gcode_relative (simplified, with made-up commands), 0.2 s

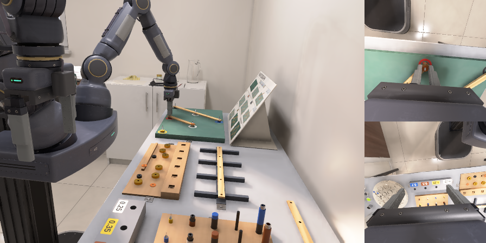R 268 -420 255, 0 0 -100, 0 100 0, 110. L 318 462 55, 0 0 -100, -2 100 0, 17. Base. Camera 538 -801 430, -12 94 -31, 99 13 4

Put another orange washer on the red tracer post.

T2 G91 G1 X-0.3 Y0.0 Z-4.7 A0.0 B0.0 C0.0 S0.0
